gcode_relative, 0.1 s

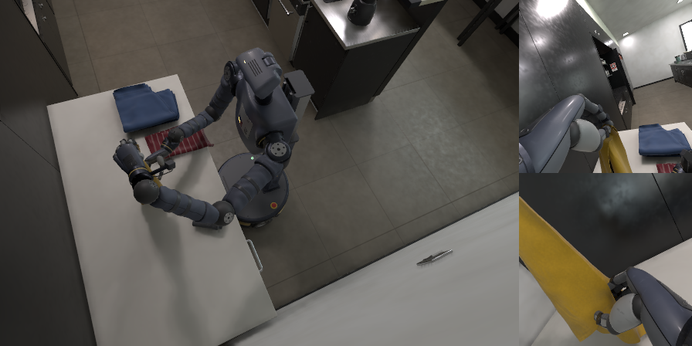R 565 57 962, 25 94 -24, 97 -23 11, 24, tips 15 27 125, 21 66 126, 4 66 126, -12 67 122, -28 69 109. L 574 86 1288, -10 -65 -75, -35 73 -59, 0, tips 14 -50 120, 22 -58 125, 5 -58 125, -13 -52 122, -28 -53 109. Base. Camera 482 687 2252, -26 -34 -90, -91 39 11

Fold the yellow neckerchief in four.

T2 G91 G1 X0.0 Y0.0 Z0.0 A0.0 B0.0 C0.0 S0.3
